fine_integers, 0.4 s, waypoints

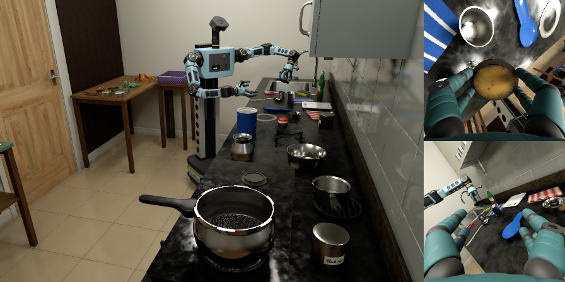R 540 17 201, 0 100 0, 87 0 -50, 91, tips 19 -54 131, 19 54 131, -19 54 131, -19 -54 131. L 387 453 183, 7 -47 -88, 24 -85 48, 67, tips 19 42 131, 19 -42 131, -19 -43 131, -19 42 131. Base. Camera 2372 -1340 735, -81 45 -38, 49 87 -1
54026,1653,20068,-14107,-8206,-8147,9109,1857,-5376,13105,1857,5353,13088,-1857,5353,13088,-1857,-5351,13089,38739,45311,18327,26205,3396,158,6730,1909,4167,13054,1857,-4183,13095,-1857,-4264,13098,-1857,4232,13126,0,0,0

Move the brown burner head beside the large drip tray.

54036,1585,20034,-14161,-8146,-8119,9208,1857,-5453,13145,1857,5393,13081,-1857,5393,13081,-1857,-5391,13082,45658,28444,19221,21262,3840,-2054,5265,1856,2124,12784,1857,-973,12497,-1857,-1038,12501,-1857,1105,12591,14,2,-1
